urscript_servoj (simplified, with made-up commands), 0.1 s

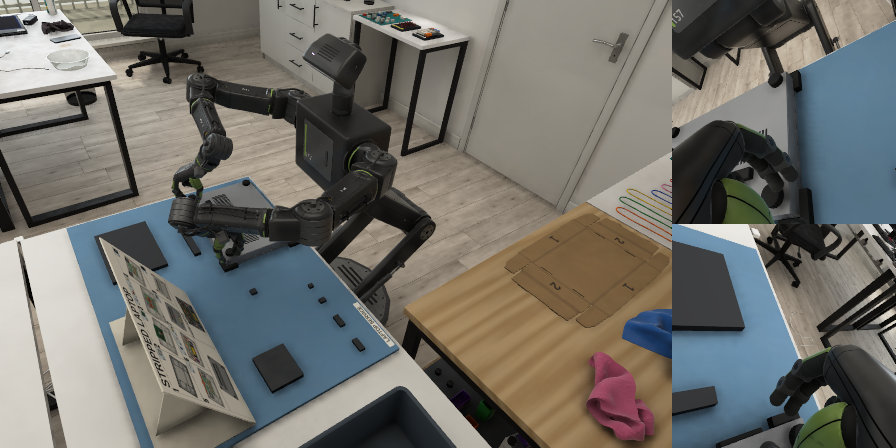R joints 102 31 -102 114 67 -103 124, 468 -147 81, 0 -1 -100, 72 -70 1, 30, tips 15 25 124, 24 70 125, 6 69 125, -10 40 66, -21 39 60. L joints 94 27 -95 66 128 -106 -116, 467 148 85, 0 -1 -100, 94 34 0, 31, tips 15 -24 124, 24 -70 126, 6 -70 125, -10 -40 66, -21 -39 60. Torso joints 256. Base. Camera 782 1019 954, -47 -61 -64, -83 56 7
right: servoj([1.7788, 0.5414, -1.7731, 1.9843, 1.1624, -1.7968, 2.1637])
right: rq_move(176)
right: set_thumb([0.015, 0.025, 0.124])
right: set_index([0.024, 0.070, 0.125])
right: set_middle([0.006, 0.069, 0.125])
right: set_ring([-0.010, 0.040, 0.066])
right: set_little([-0.021, 0.039, 0.060])
left: servoj([1.6468, 0.4628, -1.6565, 1.1604, 2.2312, -1.8583, -2.0224])
left: rq_move(173)
left: set_thumb([0.015, -0.024, 0.124])
left: set_index([0.024, -0.070, 0.126])
left: set_middle([0.006, -0.070, 0.125])
left: set_ring([-0.010, -0.040, 0.066])
left: set_little([-0.021, -0.039, 0.060])
set_torso([0.256])
set_base([0.000, 0.000, 0.0000])

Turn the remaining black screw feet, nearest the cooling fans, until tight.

right: servoj([1.7766, 0.5397, -1.7745, 1.9786, 1.1609, -1.7939, 2.1603])
right: rq_move(175)
right: set_thumb([0.015, 0.024, 0.124])
right: set_index([0.023, 0.070, 0.125])
right: set_middle([0.006, 0.069, 0.126])
right: set_ring([-0.010, 0.040, 0.067])
right: set_little([-0.021, 0.039, 0.059])
left: servoj([1.6445, 0.4584, -1.6578, 1.1512, 2.2299, -1.8605, -2.0265])
left: rq_move(174)
left: set_index([0.023, -0.070, 0.126])
